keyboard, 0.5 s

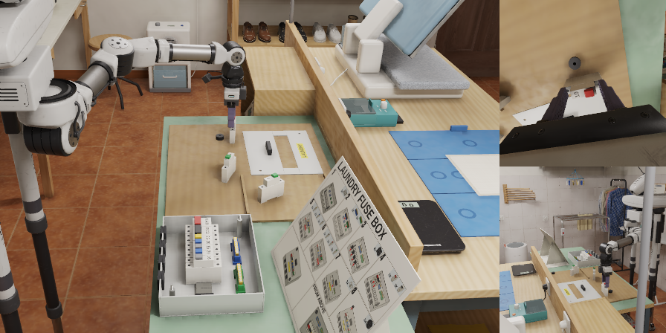R -28 802 1694, 0 100 1, 2 -1 100, 58. Base. Camera 881, 2 50 87, 100 -4 0

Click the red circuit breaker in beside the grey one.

> f6
